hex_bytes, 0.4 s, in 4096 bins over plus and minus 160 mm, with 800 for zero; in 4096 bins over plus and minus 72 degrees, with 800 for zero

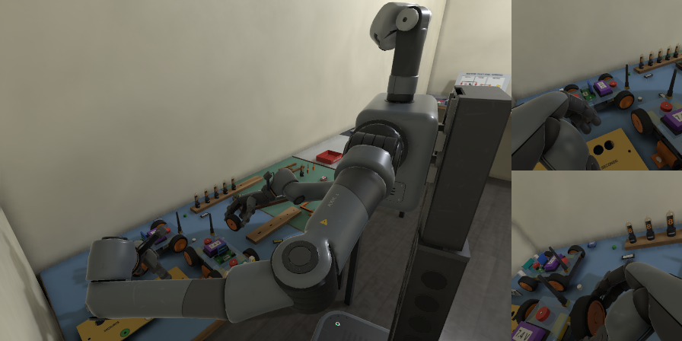R -88 558 794, -47 53 -70, -75 18 64, 52, tips 17 13 124, 27 82 125, 6 81 125, -14 43 56. L -264 511 535, 34 89 31, 67 0 -74, 68, tips 17 -4 124, 27 -89 124, 6 -88 124, -13 -40 66. Base. Camera 632, -1 42 91, 100 4 0

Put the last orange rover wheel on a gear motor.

7A68329917AF88E8429BE7F376F82E80684780D8008478148008008008008008008008008004B1800800800800800800800800800800800800800800800
